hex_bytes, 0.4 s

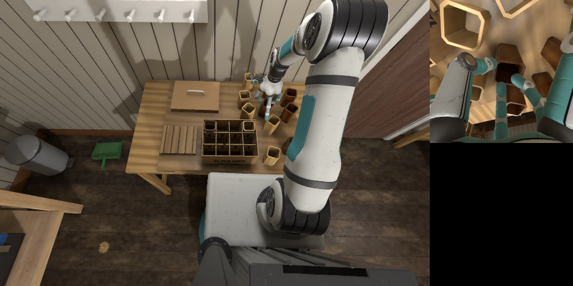R 254 760 590, 0 100 0, 98 0 20, 33, tips 0 -24 147, 112 -36 129, 15 20 147, -15 20 147, -113 -37 129. Base. Camera 903, 0 91 42, 100 0 0

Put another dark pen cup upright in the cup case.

8047F4918800800800CAE800800800800800800800800800800800800800800800800800800
